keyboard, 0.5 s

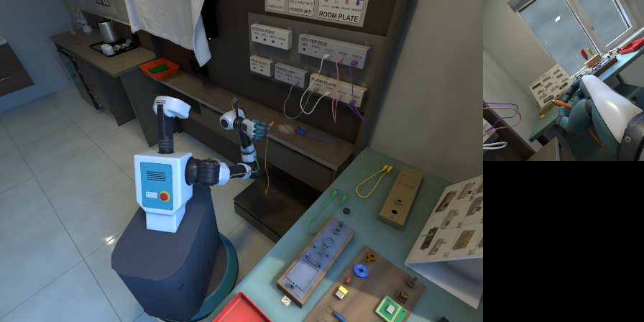R 85 682 936, 99 11 -3, 0 -27 -96, 0, tips 18 35 107, 19 56 107, 7 45 62, -10 43 56, -22 42 51. Base. Camera 1643, -5 68 73, 100 7 0

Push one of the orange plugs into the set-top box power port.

-
